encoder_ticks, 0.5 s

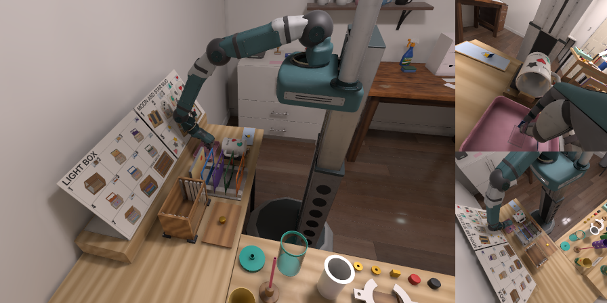R joints -10 97 54 63 -157, 484 47 43, 5 -23 -97, -99 14 -8, 0, tips 15 38 124, 17 54 126, 7 45 63. Torso joints 936. Base. Camera 39 922 849, 28 -71 -65, -94 -33 -5
1935,3147,2668,2770,257,0,15,38,124,17,54,126,7,45,63,936,0,0,2048

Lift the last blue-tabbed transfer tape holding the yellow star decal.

1935,3147,2668,2770,257,7,15,31,124,16,63,126,7,42,72,936,0,0,2048
